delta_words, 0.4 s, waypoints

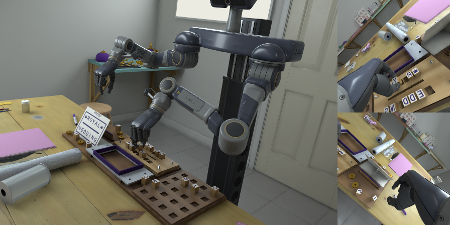R -252 346 1253, 0 100 0, -62 0 -79, 13, tips 15 27 124, 15 67 126, 7 43 74, -10 40 66, -22 39 60. L -62 457 967, 0 100 0, 74 0 67, 6, tips 15 -31 124, 16 -60 125, 7 -45 65, -10 -41 58, -21 -41 52. Base. Camera 530, 3 32 95, 99 -10 0

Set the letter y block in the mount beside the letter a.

R right 0 open 1t500500500i501499500m500500500r500500500l500500500 L down 7 tipaway 0 close 6t500493498i501507498m500500500r500500500l501501501 B500500500
